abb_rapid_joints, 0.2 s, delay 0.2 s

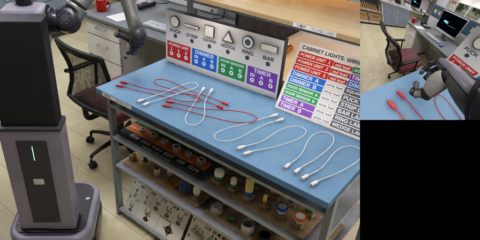R joints 152 33 -78 129 -101 68 51, 209 -381 988, 10 44 -89, 97 -23 0, 13, tips 14 21 90, 14 57 92, 5 36 63, -8 34 56. Torso joints 837. Base. Camera -1674 -581 1796, 85 -2 -52, -2 -100 1
MoveAbsJ [151.6,33.4,-78.5,129.4,-101.1,68.0,50.7], vmax, fine, tool0;
g_MoveTo 12.6;
Set_thumb [13.9,21.4,90.5];
Set_index [14.2,56.9,91.9];
Set_middle [5.4,36.3,62.5];
Set_ring [-8.3,34.0,55.6];
Set_torso [837.4];
Set_base [0.0,0.0,0.0];

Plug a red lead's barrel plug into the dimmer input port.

MoveAbsJ [151.3,37.5,-79.3,128.8,-100.8,67.7,46.9], vmax, fine, tool0;
g_MoveTo 12.8;
Set_thumb [13.8,21.2,90.5];
Set_index [13.8,57.0,91.9];
Set_middle [5.2,36.4,61.8];
Set_ring [-8.3,34.0,54.8];
Set_base [0.1,0.1,0.0];
